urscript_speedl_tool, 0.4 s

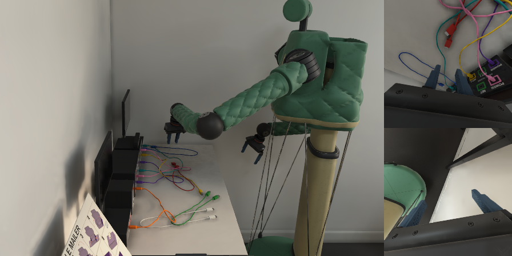R 405 894 2238, -31 93 19, -61 -34 72, 110. L -80 741 2045, -14 95 28, -91 -1 -42, 37. Base. Camera 889, 1 31 95, 100 -4 0

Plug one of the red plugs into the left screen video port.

speedl(in_tool([0.001, 0.000, 0.000, 0.00, 0.00, 0.00]), a=5) # right
rq_move(0) # right
speedl(in_tool([0.070, -0.018, 0.148, 0.09, 0.02, 0.24]), a=5) # left
rq_move(170) # left
set_base([0.000, 0.000, 0.000])
